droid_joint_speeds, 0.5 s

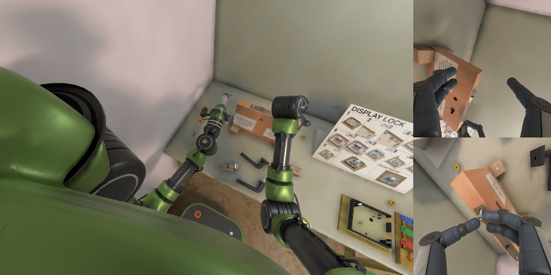R joints -23 19 107 -39 -81 -133, 635 -80 219, 34 -3 -94, -81 50 -30, 5, tips 0 -11 129, 12 9 131, -12 13 131. L joints -15 -17 123 -89 -21 -82, 569 162 230, 91 -4 -42, 42 25 87, 90, tips 0 54 146, 12 -53 147, -12 -52 147. Torso joints 637. Base. Camera 91 30 825, 43 22 -88, 46 -89 0

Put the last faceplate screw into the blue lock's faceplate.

[0.06, 0.25, -0.25, 0.16, -0.32, -0.21, 0.96, 0.000, 0.000, 0.000, 0.000, 0.000, 0.000, 0.000, 0.000, 0.000, 0.00, 0.00, 0.00, 0.00, 0.00, 0.00, 0.29, 0.000, 0.000, 0.000, 0.000, 0.000, 0.000, 0.000, 0.000, 0.000, 0.000, 0.000, 0.000, 0.000]
